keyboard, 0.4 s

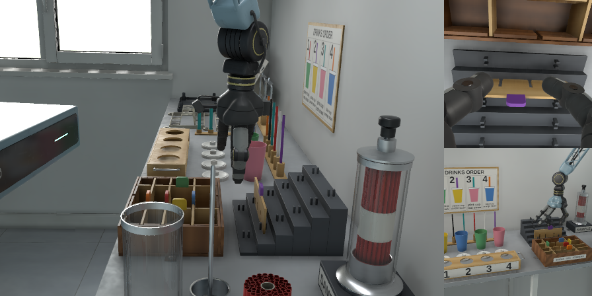R 43 330 997, -1 100 3, -5 -3 100, 56, tips 0 -41 175, 30 120 161, 0 39 178, -30 124 157. Camera 1323, 1 28 96, 100 -3 0

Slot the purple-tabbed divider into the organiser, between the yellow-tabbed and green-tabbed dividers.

> d49 f12 w2
